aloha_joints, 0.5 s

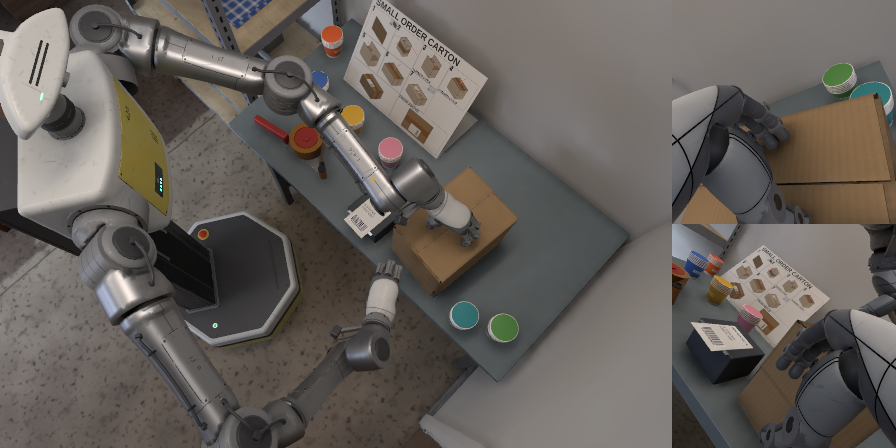R joints 39 75 -85 96 14 25 43, 560 -305 161, 20 37 -91, 44 80 42, 57, tips 13 14 134, 25 88 135, 6 87 135, -11 88 131. L joints 78 -2 -82 47 56 -43 41, 743 -234 220, 2 -2 -100, -80 59 -3, 73, tips 11 -7 134, 25 -96 135, 6 -96 136, -11 -96 131. Torso joints 869. Base. Camera 477 -539 1374, 0 32 -95, 98 -21 -7
[1.365, -0.038, -1.425, 0.815, 0.979, -0.748, 0.722, 0.70, 0.011, -0.007, 0.134, 0.025, -0.096, 0.135, 0.006, -0.096, 0.136, -0.011, -0.096, 0.131, 0.685, 1.305, -1.476, 1.681, 0.250, 0.433, 0.748, 0.55, 0.013, 0.014, 0.134, 0.025, 0.088, 0.135, 0.006, 0.087, 0.135, -0.011, 0.088, 0.131, 0.869, 0.000, 0.000, 0.000]

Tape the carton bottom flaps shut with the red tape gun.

[1.351, -0.043, -1.430, 0.806, 0.966, -0.731, 0.733, 0.75, 0.011, -0.003, 0.134, 0.025, -0.096, 0.135, 0.007, -0.097, 0.135, -0.011, -0.096, 0.131, 0.437, 1.206, -1.232, 2.013, 0.217, -0.077, 0.689, 0.55, 0.012, 0.015, 0.134, 0.025, 0.087, 0.135, 0.006, 0.087, 0.135, -0.011, 0.088, 0.131, 0.869, 0.000, 0.000, 0.000]
